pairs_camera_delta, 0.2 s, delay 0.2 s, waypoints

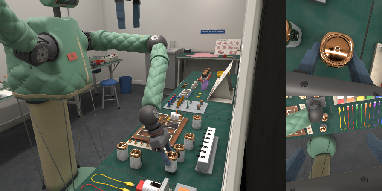R -43 -228 682, 3 94 33, -33 32 -89, 110. L 113 271 908, 43 89 12, -40 31 -86, 48. Camera 624, -3 -94 -33

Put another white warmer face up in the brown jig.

R: position x=+0 y=-1 z=+0 rotation rx=-0.1 ry=+0.0 rz=+0.0 | L: position x=-8 y=-55 z=+17 rotation rx=+6.8 ry=-5.2 rz=+14.1 grip=-13
